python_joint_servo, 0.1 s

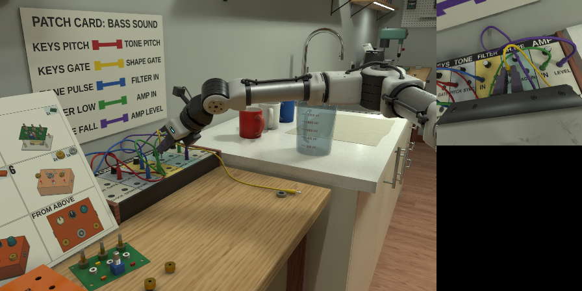R joints 62 97 -94 93 65 -47 45, 933 -150 52, 74 -1 -67, -1 -100 0, 9. Torso joints 616. Base. Camera 339 546 342, 50 -81 -30, -85 -52 0
arm.servo_j([1.077, 1.688, -1.642, 1.614, 1.133, -0.820, 0.778])
arm.gripper.move(0.009)
torso.move(0.616)
base.move(0.000, 0.000, 0.000)

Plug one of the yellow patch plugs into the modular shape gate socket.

arm.servo_j([1.076, 1.680, -1.650, 1.616, 1.120, -0.815, 0.787])
arm.gripper.move(0.000)
